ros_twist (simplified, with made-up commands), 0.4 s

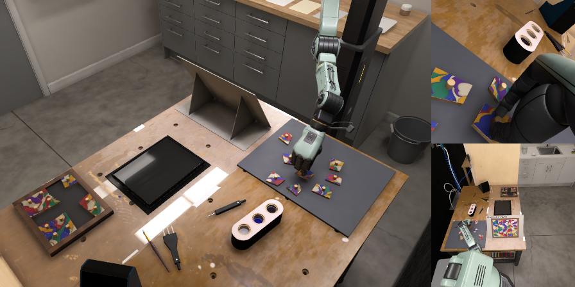R -255 701 52, 0 0 -100, 5 100 0, 2, tips 20 39 148, 22 67 150, 8 53 87, -13 49 77. Base. Camera -538 1592 1027, 45 -56 -69, -78 -62 0

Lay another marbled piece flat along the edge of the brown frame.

twist: {linear: {x: -0.001, y: 0.001, z: 0.046}, angular: {x: 0.00, y: 0.00, z: 0.00}}
gripper: {position: 0.000}
thumb: {thumb_x: 0.000, thumb_y: 0.000, thumb_z: 0.000}
index: {index_x: 0.000, index_y: 0.000, index_z: 0.000}
middle: {middle_x: 0.000, middle_y: 0.000, middle_z: 0.000}
ring: {ring_x: 0.000, ring_y: 0.000, ring_z: 0.000}
cmd_vel: {linear: {x: 0.000, y: 0.000}, angular: {z: 0.000}}
